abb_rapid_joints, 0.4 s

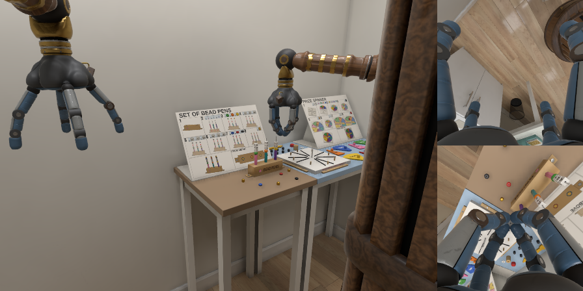R joints 60 29 -94 101 30 -98 42, 562 -162 983, 0 0 -100, 100 -5 0, 8, tips 0 -13 178, 14 0 178, 0 14 178, -14 0 178. L joints 107 61 -106 114 57 -89 117, 420 572 1091, 0 0 -100, 26 -97 0, 195, tips 0 110 179, 110 0 179, 0 -110 179, -110 0 179. Torso joints 658. Base. Camera -261 470 1225, 89 -37 -28, -39 -92 -2
T_ROB_R: MoveAbsJ [59.7,29.4,-93.7,101.2,29.5,-98.1,41.9], vmax, fine, tool0;
T_ROB_R: g_MoveTo 7.8;
T_ROB_R: Set_thumb [0.0,-13.0,178.4];
T_ROB_R: Set_index [13.7,0.1,178.1];
T_ROB_R: Set_middle [-0.2,14.4,178.2];
T_ROB_R: Set_ring [-14.0,-0.4,178.3];
T_ROB_L: MoveAbsJ [106.7,60.9,-106.3,114.0,56.9,-88.5,117.2], vmax, fine, tool0;
T_ROB_L: g_MoveTo 195.4;
T_ROB_L: Set_thumb [0.0,109.7,178.8];
T_ROB_L: Set_index [109.8,0.0,178.8];
T_ROB_L: Set_middle [0.0,-109.8,178.8];
T_ROB_L: Set_ring [-109.8,0.0,178.8];
Set_torso [658.4];
Set_base [0.0,0.0,0.0];

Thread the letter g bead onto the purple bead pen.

T_ROB_R: MoveAbsJ [51.2,34.8,-87.9,96.6,35.0,-96.6,33.9], vmax, fine, tool0;
T_ROB_R: g_MoveTo 0.0;
T_ROB_R: Set_thumb [0.0,-8.6,176.2];
T_ROB_R: Set_index [8.0,0.2,174.9];
T_ROB_R: Set_middle [-0.2,7.9,175.0];
T_ROB_R: Set_ring [-7.9,-0.4,174.9];
T_ROB_L: MoveAbsJ [107.0,60.9,-106.4,114.2,56.9,-88.4,117.1], vmax, fine, tool0;
Set_base [0.1,0.0,0.0];
